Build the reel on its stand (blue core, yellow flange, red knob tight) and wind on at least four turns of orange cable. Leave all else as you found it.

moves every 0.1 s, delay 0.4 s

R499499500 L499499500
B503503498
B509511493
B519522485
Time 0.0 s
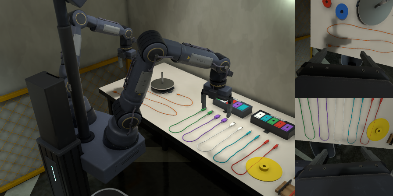C530 R563690538500600500577500436110e497599510 L459701683500600500577500436110e403609640

R498499502 B528532478
B536540473
L499501501 B540544471
B543546468
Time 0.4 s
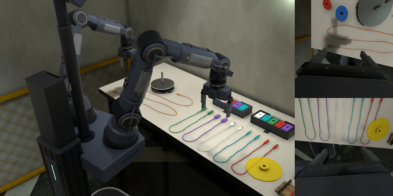C530 R563690539500600500576500435110e496599512 L461701686500600500576500435110e404609642

B543546468
B540543470
B534538474
B526529480
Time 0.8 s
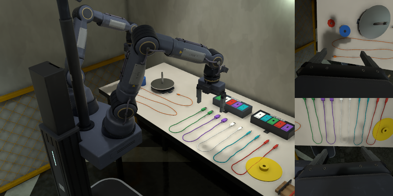C530 R559690551500600500571500429110e491599527 L468701705500600500570500429110e408609663

B517519487
B507508495
hold
hold
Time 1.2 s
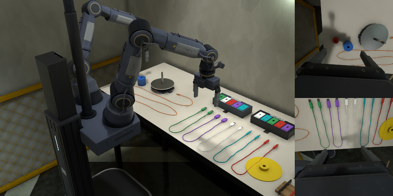C530 R556690563500600500564500423110e486599545 L478702724500600500564500423110e415609688

hold
hold
hold
hold
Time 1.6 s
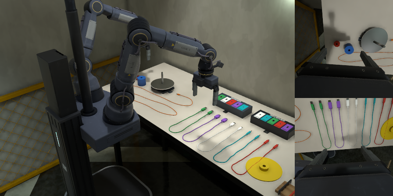C530 R555689565500600500563500422110e485599550 L480701727500600500563500422110e417609695

hold
R507505490500505499462 L497510493500500500480
R517512480499510498500 L495521486
R525519470499515497500 L493533479
R530522465499518496500 L492537477
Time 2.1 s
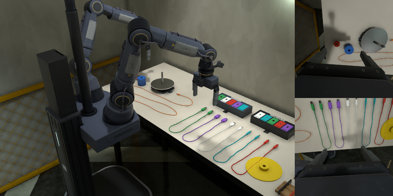C530 R555690565500600500563500422110e485599550 L481701727500600500563500422110e417609695

R531523463499519496500 L491537477
R532523462499519496500 L492533479
R532523463499519496500 L494525484
R531523463500519495500 L496516489
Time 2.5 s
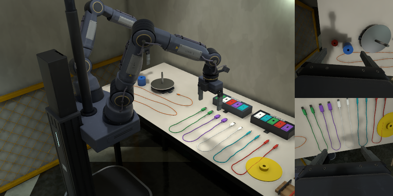C530 R562694558502600499553498415109e491601550 L479709722500600500563500422105e418610695

R532523462500520495500 L497508495
R532523462500520495500 L498502498
R532523463500519495500
R531523464500519495500
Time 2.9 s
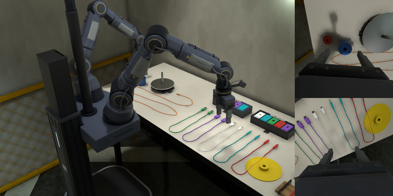C530 R576704543506600497528495404072e503608550 L477723714500600500563500422090e422611695

R531522463501519495500
R530522464501518494500
R529521466501517495500
R526518471501516495500
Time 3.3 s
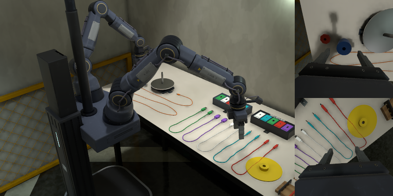C530 R590714528511599495499495400072e516619547 L476725712500600500563500422090e423612695

R520513478501512496500
R513509484500508497500
R506503492500504498500
R501500498
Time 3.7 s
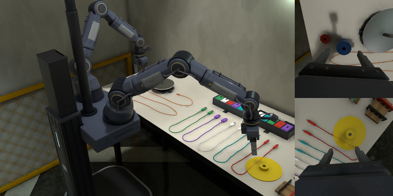C530 R603724513516598493473497404072e527635543 L476725712500600500563500422090e423611695

hold
hold
hold
hold
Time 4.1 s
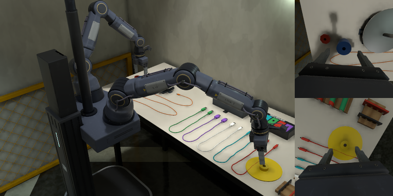C530 R610729506519598492461500408072e531645540 L476725712500600500563500422090e423612695

hold
hold
hold
R498497500 L497499500
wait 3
R500508498 L500511501
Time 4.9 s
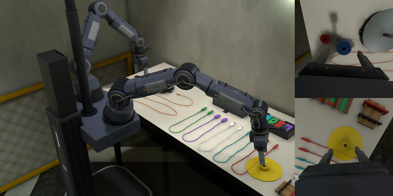C530 R610729506519598492461500408072e531645540 L476725712500600500563500422090e423612695

R500517497 L500522502
R501524496 L500530502
R501523496 L500529501
R501519497 L499525500
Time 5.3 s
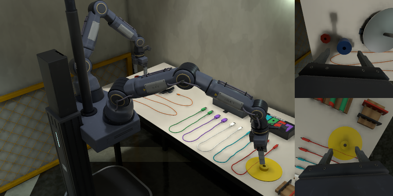C530 R610728506519598492461500408072e531644540 L476725712500600500563500422090e423611695

R501513498 L499517500
R501506500 L498509501
hold
hold
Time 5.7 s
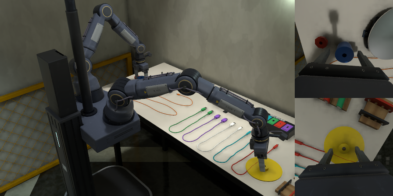C530 R611738504519598492461500408072e533651539 L476737713499600500563500422090e429617698

hold
R498499500500500500460 L500499500500500500460
R498499500500500500460 L500499500500500500460
R499499500500500500460 L499499500500500500460
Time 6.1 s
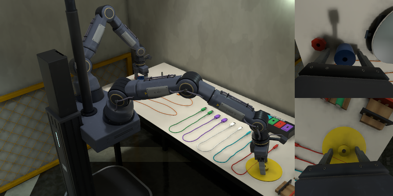C530 R611741504519598492461500408072e534654539 L476741713500600500563500422090e431619699

R499498500
hold
R499498500500500500460 L499500500500500499460
R499499500500500500460 L499500500500500499460
R499499500500500500490 L499500500500500500490
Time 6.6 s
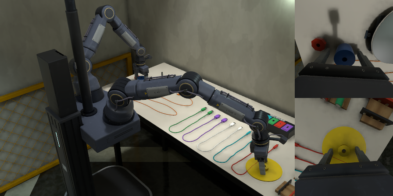C530 R611741504519598492461500408067e534654539 L476741713499600500563500422087e431619699

R498499500500500500490 L499500500500500500490
R498499501500500500490 L499500500500500500490
hold
hold
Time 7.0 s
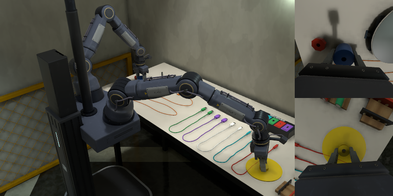C530 R611741504519598492461500408035e534654539 L476740713500600500563500422056e431619699

R499499500
hold
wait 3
R499493501495500496500 L499487500
R498487501490500492500 L499473500
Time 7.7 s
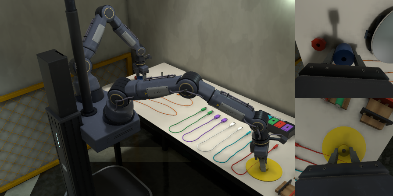C530 R611741504519598492461500408035e534654539 L476741713500600500563500422056e431619699

R497483502487500489500 L499458500
R497485501487500489500 L498451500
R499487500487500490500 L499448500
R501488498487500490500 L501451499
R504490494490500492500 L507463496
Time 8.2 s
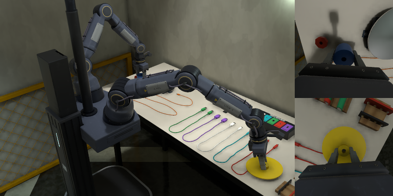C530 R611738504526595483460495408035e533648541 L476734713500600500563500422056e429616698

R507492490492500493500 L516474492
R511492485 L528487485
R513490483 L538496479
R511487484 L544501476
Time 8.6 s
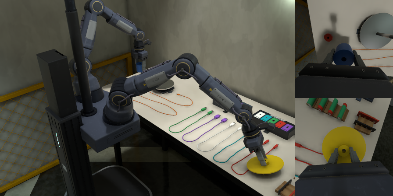C530 R611733504539586467459484410035e531638550 L477713713500600500563500422056e418608692

R507488490 L543501477
R503490495 L540501479
L536501481
L527500485
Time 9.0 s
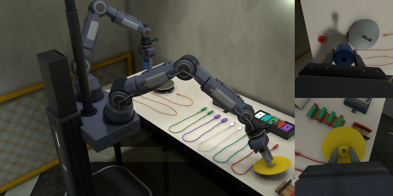C530 R617730497543582463458482411035e532639550 L490709706499600500563500422056e424608690

L517500490
L508499495
hold
hold
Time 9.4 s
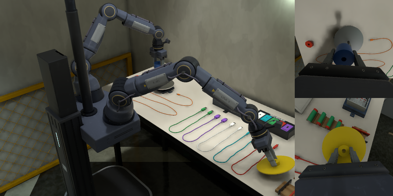C530 R618728495543582463458482411035e532640548 L507709698499600500563501422056e437614687

hold
hold
hold
hold
L498501500
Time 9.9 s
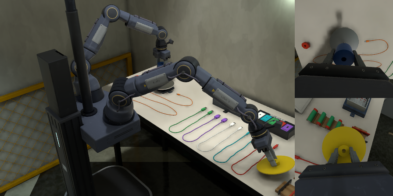C530 R618728496543582463458482411035e532640548 L510709696500600500563500422056e441616685

L497504499
L497508499
L498509500
L499506500
L499502500
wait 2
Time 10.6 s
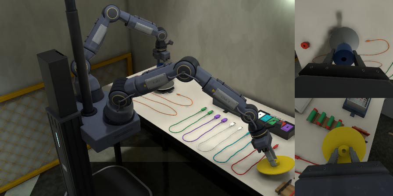C530 R618728495543582463458482411035e532640548 L510711696500600500563500422056e441616685

L498509500
L499519500
L499527500
L498529501
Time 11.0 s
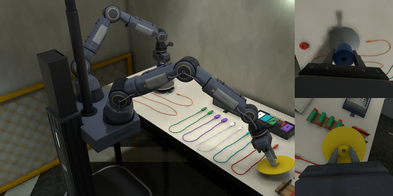C530 R618728495543582463458482411035e532640548 L510713696500600500563500422056e442617686

L498527501
L498524501
L498518501
L498511501500500500524
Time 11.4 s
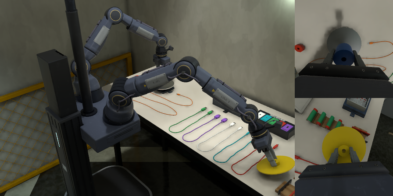C530 R618728495543582463458482411035e532640548 L510722695499600500563500422056e444619687

L498505501e501504504
hold
hold
hold
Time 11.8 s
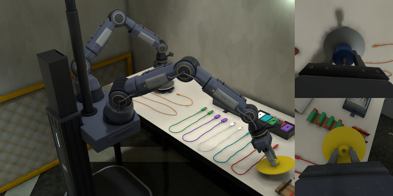C530 R618728495543582463458482411035e532640548 L510731695500600500563500422056e448623688

hold
hold
hold
R491496514501498502500 L499486500500497500490
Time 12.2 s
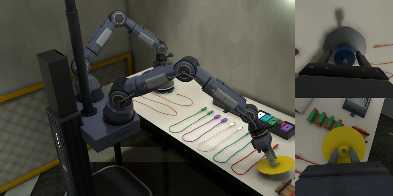C530 R618728496543582463458482411035e532640548 L510732696500600500563500422080e449624689

R484494529502496504500 L499472500500494500500
R477491542504494506500 L499459500500492499500
R474492549505493507500 L497455502500491500500
R472492551505493507500 L492462506500490500500
R472492553505492508500 L485472513500490500500
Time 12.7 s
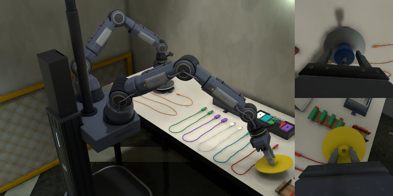C530 R616727499542583464460482410035e531639549 L510728696499600500565500424080e448624688

R471491553506492508500 L473486522500490500500
R472491553506492507500 L465495529500490500500
R472492553506492507500 L460500533500490500500
R472492553506492507500 L460501535500489500500
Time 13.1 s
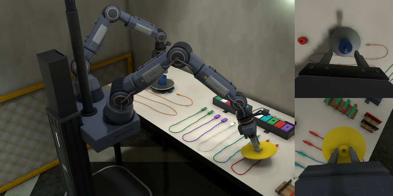C530 R605724519537589474471484406035e525627555 L508712697500600500575500433070e441616685

R472492553507492507500 L460506534500489500500
R472492551507492506500 L462513532500489500500
R472492551506491505500 L464521530500489501500
R472492553506491505500 L466526529500489501500
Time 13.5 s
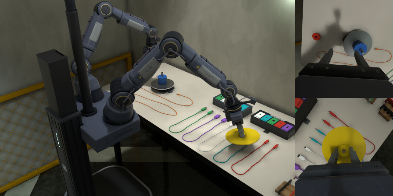C530 R594721540530594485484489402035e517617559 L494710709500600500584500445070e431611688

R472493552504492504500 L469528525500490500500
R472493551502492502500 L474526522500492499500
R473493551500492501500e488491508 L480520516500494500500
R473494551500492501500 L487513511500496500500
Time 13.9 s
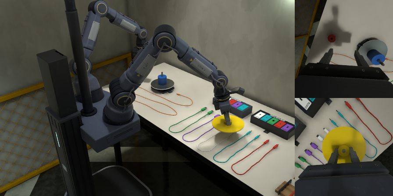C530 R582718562523597496496497400035e510610561 L479716722500600500591500459070e423610692

R474495549500493500500 L494506504501498500500
R474495550500492500500 L497501501501499500500
R473495550500492501500
R472495551501492501500
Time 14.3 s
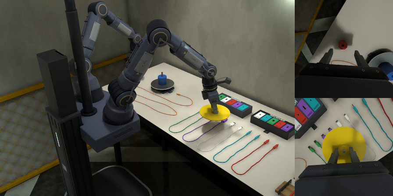C530 R570716584520598501508499400035e504606564 L469726730500600499595500470070e422613698

R473495551501492500500
R473495551500492500500
R473495550500492500500
R474495550501492500500
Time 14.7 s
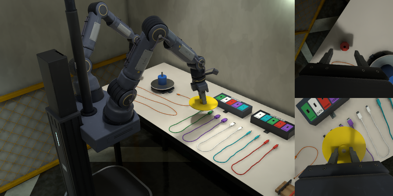C530 R559714604519598503519499402035e500603569 L468727731500600500596500471070e422614698

R474495550501492500500
R473495551500492500500
R473495549500493500500
R473495549501492500500
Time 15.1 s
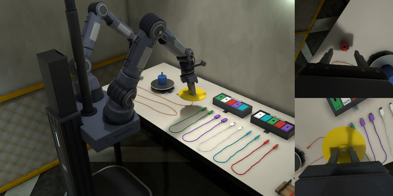C530 R548712625519598505530499405035e498602577 L468727731500600500596500471070e422614698

R473495551501492500500
R474495550500492500500
R474496549500492500500
R473498550501492500500
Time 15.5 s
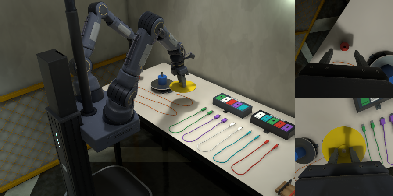C530 R536711646518598508541500409035e497603587 L468727731500600500596500471070e422614698

R473499550501492500500
R474500549501492500500
R476500546501493499500
R477501543501493499500
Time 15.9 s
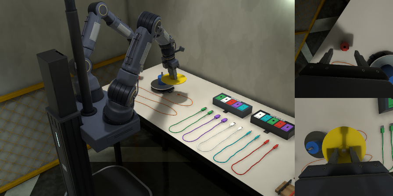C530 R525709667517598510551500414035e495606599 L468727731500600500596500471070e422614698

R482500532500495500500
R488500521500497500500
R494499510501498500500
hold
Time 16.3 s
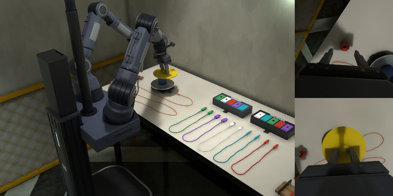C530 R514710688516598512560500420035e491611613 L468727731500600500596500471070e422614698

hold
hold
hold
hold
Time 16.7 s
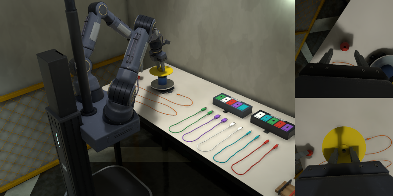C530 R509710696516598513564500423035e489615620 L468727731500600500596500471070e422614698

hold
hold
hold
R501499498 L501499498
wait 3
R500502499
R501505499
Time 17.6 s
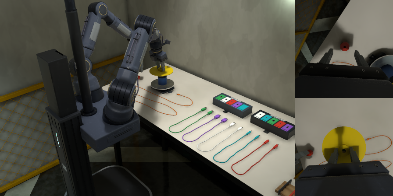C530 R510710696516598513564500423035e489615620 L468727731500600500596500471070e422614698

R501508499
R501509498
R500506498
hold
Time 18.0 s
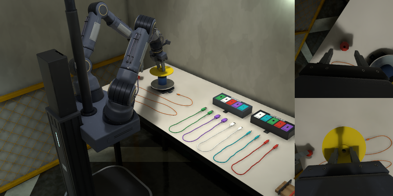C530 R510711696516598513564500423035e489615620 L468727731500600500596500471070e422614698

hold
R499507499
R500514499
R500515498
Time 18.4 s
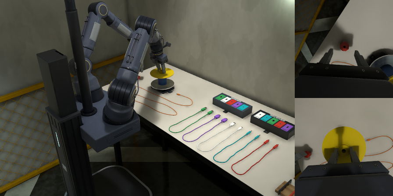C530 R510714696516598513564500423035e490616621 L468727731500600500596500471070e422614698

R499511499500500500524
R499505499
hold
hold
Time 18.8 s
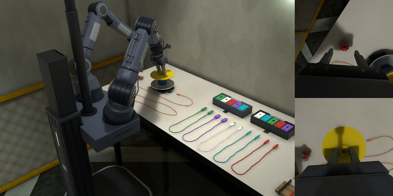C530 R510718695516598513564500423035e490617622 L468727731500600500596500471070e422614698

hold
hold
hold
hold
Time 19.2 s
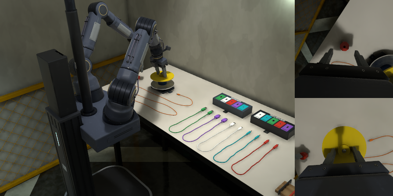C530 R510720696516598513564500423059e490618623 L468727731500600500596500471070e422614698

R500486498 L500509499
R501474496 L501518499
R505472488 L500525500500499500500
R511481477 L501525500
R517490464 L501520499
R521496455 L500513499
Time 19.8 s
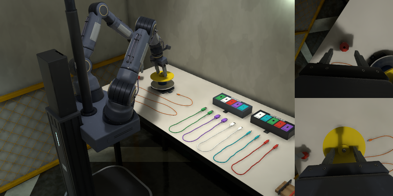C530 R510716695516598513564500423059e490618623 L468730731500600500596500471070e423614699

R523498450 L499506499
R523499451
R524497451
R524496450
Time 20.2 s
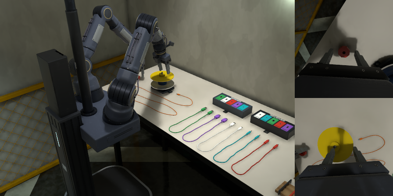C530 R516710685516598513564500423059e491612614 L469739731500600500596500472070e428619702

R523494452 L500499499
R522493453
R521492454
R518493460
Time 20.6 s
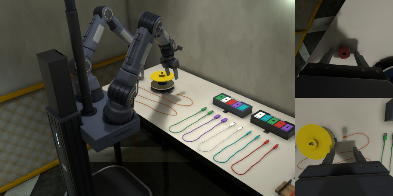C530 R526709665516598513564500423059e495606599 L468741731500600500596500472070e428620703

R514495469
R510496479
R504498490
hold
